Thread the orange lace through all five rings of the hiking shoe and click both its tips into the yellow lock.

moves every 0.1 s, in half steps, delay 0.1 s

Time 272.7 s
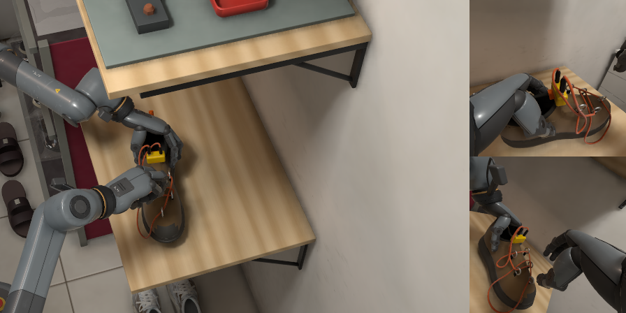C554 R473846474537589528569454556040t517518623i526575625m506575625r487540567e410836364 L475869509516582444403502475054t506491623i526424625m506418624r484411621e359834565

hold
hold
hold
L498498499498500503500
L497498501496500509500
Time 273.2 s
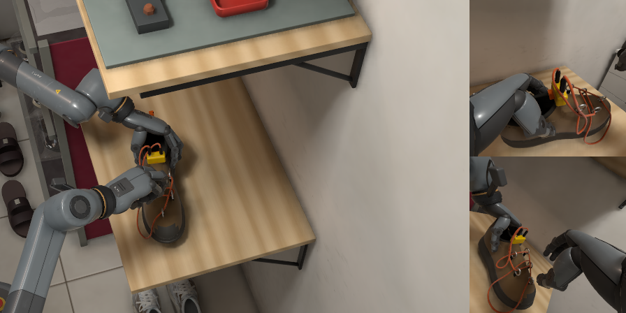C554 R473846474537589528569454556040t517518623i526575625m506575625r487540567e410836364 L475869509515582444403501475054t506491623i526424625m506418624r484411621e359834565

L497500501496500509500
L498502499496500509500
L498504499
L499504502
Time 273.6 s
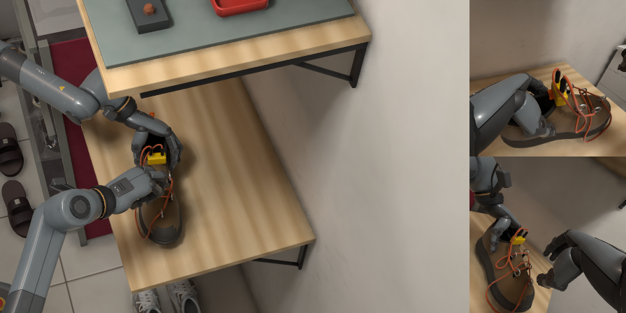C554 R473846474537589528569454556040t517518623i526575625m506575625r487540567e410836364 L474870509510581442403494475054t506491623i526423625m506418624r484411621e361833565

L497506501
L498506499
L498506499
L500506500
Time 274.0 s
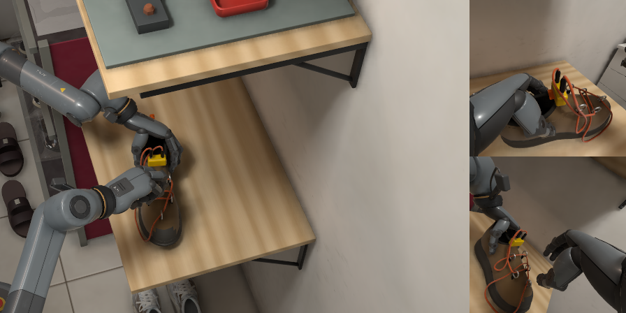C554 R473846474537589528569454556040t517518623i526575625m506575625r487540567e410836364 L474872509510581442403494475054t506491623i526423625m506418624r484411621e361834564

L499504502
L499504502
L497508501
L500496500
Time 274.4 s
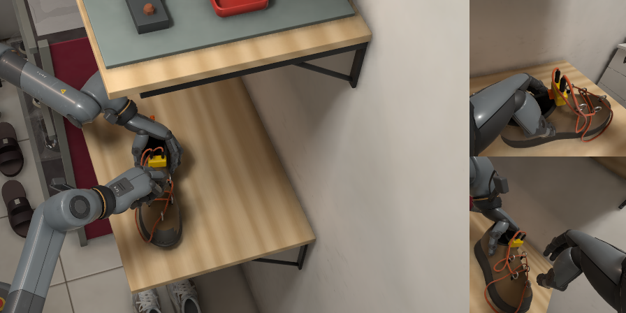C554 R473846474537589528569454556040t517518623i526575625m506575625r487540567e410836364 L474873509510581442403495475055t506491623i526423625m506417624r484411621e361834564

L499496502
hold
hold
hold
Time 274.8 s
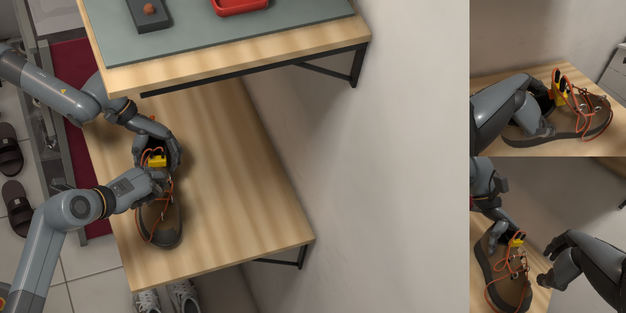C554 R473846474537589528569454556040t517518623i526575625m506575625r487540567e410836364 L474873509510581442403494475054t506491623i526423625m506417624r484411621e361834564

hold
L501500498t509458491i499519496m500509499r501506499
Lt503483499i500508499m500504500r500502500
Lt500501500i500499500m500499500r500499500
L498500499t500501500i500499500m500499500
Lt500501500i500498500m500498500r500498500
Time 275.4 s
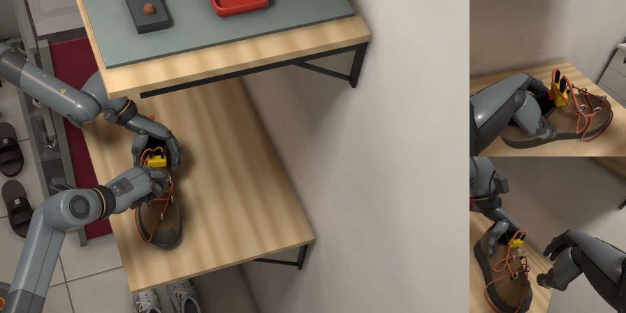C554 R473846474537589528569454556040t517518623i526575625m506575625r487540567e410836364 L474873509510581442403494475060t505495622i526421625m506416624r483409621e361834564

Lt501500500i500498500m500498500r500498500
Lt502502500i500496500m500495500r500495500
Lt507506500i501489500m500489500r499491500
Lt511509501i501485500m500484500r499488500
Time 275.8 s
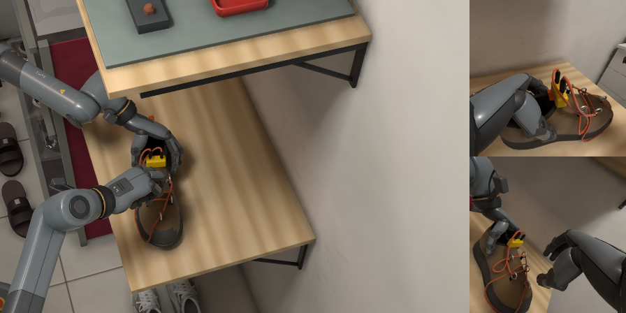C554 R473846474537589528569454556040t517518623i526575625m506575625r487540567e410836364 L474873509510581442403494475069t507498622i527416625m506410625r483404621e361834564

Lt511512501i502484500m500483500
Lt505512500i501487500m500488500r499493500
Lt502508499i501491500
Li501494499
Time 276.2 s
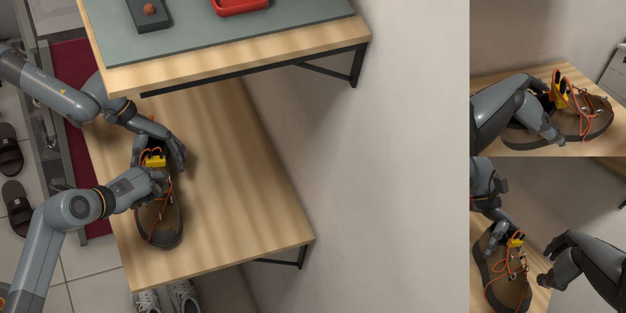C554 R473846474537589528569454556040t517518623i526575625m506575625r487540567e410836364 L474873509510581442403494475096t517512622i529398625m506393625r482393621e361834564

hold
Li500497499
hold
hold
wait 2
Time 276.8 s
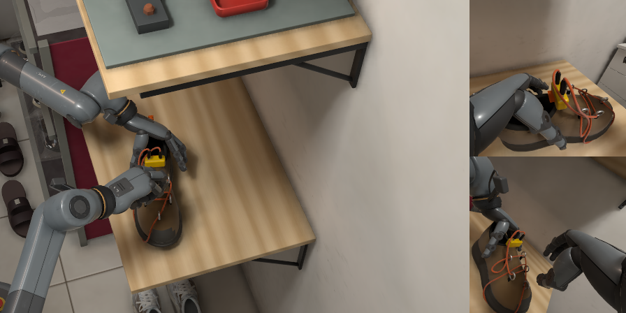C554 R473846474537589528569454556040t517518623i526575625m506575625r487540567e410836364 L474873509510581442403494475096t517513622i529394623m506393625r482393621e361834564

hold
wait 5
L500498500
L501496503
L499488509
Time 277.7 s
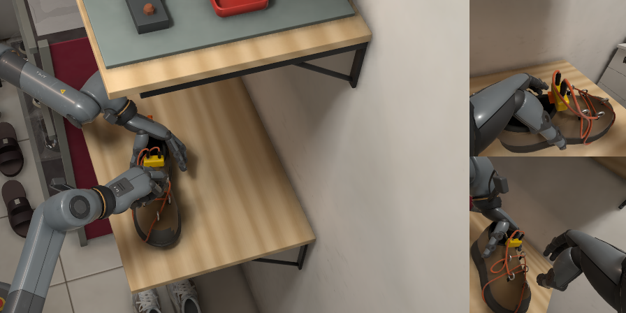C554 R473846474537589528569454556040t517518623i526575625m506575625r487540567e410836364 L474873509510581442403494475096t517513622i529394623m506393625r482393621e361834564

L497480512
L496468521
L495458530
L491446539
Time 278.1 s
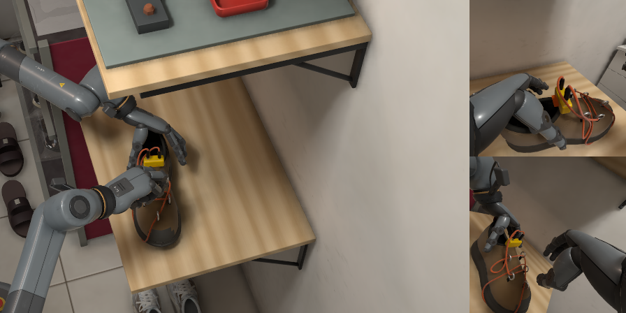C554 R473846474537589528569454556040t517518623i526575625m506575625r487540567e410836364 L474868513510581442403494475096t517513622i529394623m506393625r482393621e359831567

L489436546
L480434552
L467438557
L454448556
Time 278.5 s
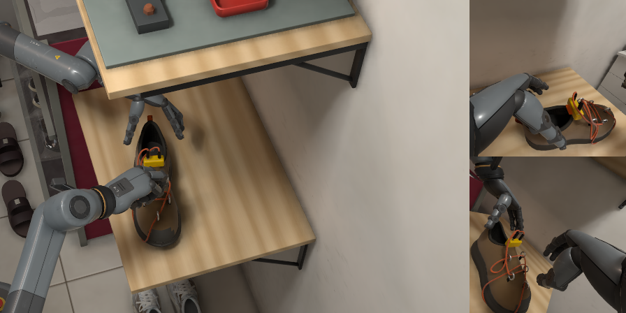C554 R473846474537589528569454556040t517518623i526575625m506575625r487540567e410836364 L470854523510581442403494475096t517513622i529394623m506393625r482393621e354823575

L448456554
L455470542
L471482526e467472517
L487492513e485482509
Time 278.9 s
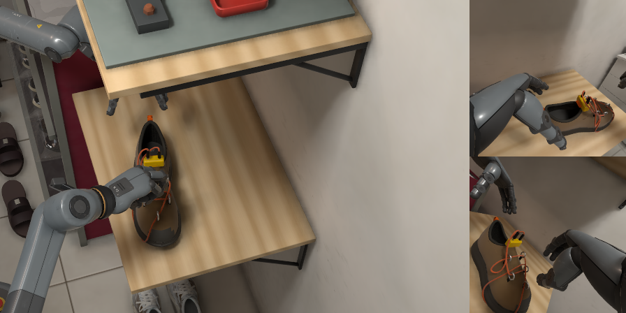C554 R473846474537589528569454556040t517518623i526575625m506575625r487540567e410836364 L460846534511581442403494475096t517513622i529394623m506393625r482393621e343816580

hold
L500500500
hold
hold
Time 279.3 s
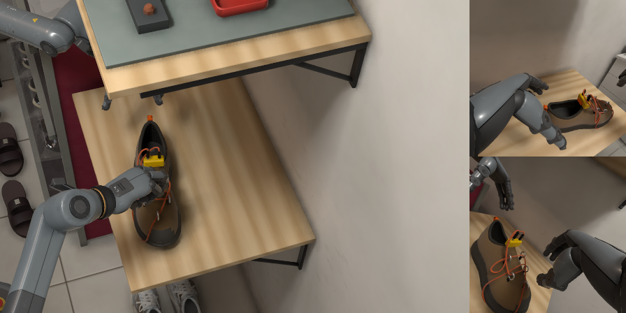C554 R473846474537589528569454556040t517518623i526575625m506575625r487540567e410836364 L459845534510581442403494475096t517513622i529394623m506393625r482393621e343815580

Rt512506501i501510500m500504500r500500501
Rt539525494i503531496m500520503r500498513
Rt552546480i506553484m500542499r499522544
Rt541562463i506552477m500560487r495571549
